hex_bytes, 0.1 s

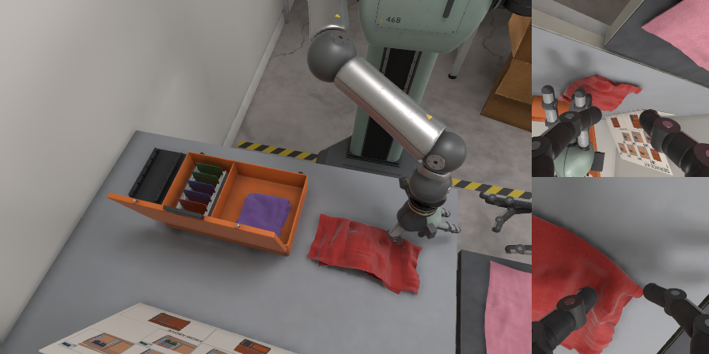R 283 849 372, 8 100 -3, 97 -7 25, 40, tips 0 -30 145, 23 103 129, 0 28 147, -23 103 129. L 470 791 336, -76 64 -14, 19 0 -98, 33, tips 0 26 145, 23 -100 131, 0 -24 147, -23 -100 131. Base. Camera 896, -7 83 55, 100 9 0

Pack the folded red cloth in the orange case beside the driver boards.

80E7FB80680A8028DCAE380080080080080080080080080080080080080A80C7E7800800800BCD800800800800800800800800800800800800800800800
